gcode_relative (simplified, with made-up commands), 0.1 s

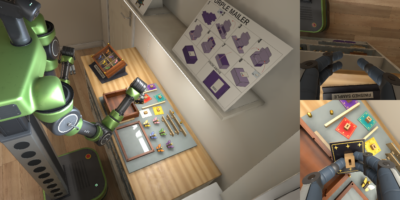R 559 72 954, 46 18 -87, 77 -57 29, 13, tips 0 -16 145, 12 15 146, -12 15 146. L 202 540 903, 0 0 -100, 0 100 0, 28, tips 0 23 146, 12 -22 147, -12 -22 147. Base. Camera 137 -740 1982, 36 56 -75, 90 -42 11

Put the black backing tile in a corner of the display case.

T1 G91 G1 X-7.2 Y13.5 Z-2.2 A-2.2 B5.7 C-4.7 S0.1
T2 G91 G1 X0.0 Y0.0 Z0.0 A0.0 B0.0 C0.0 S28.5
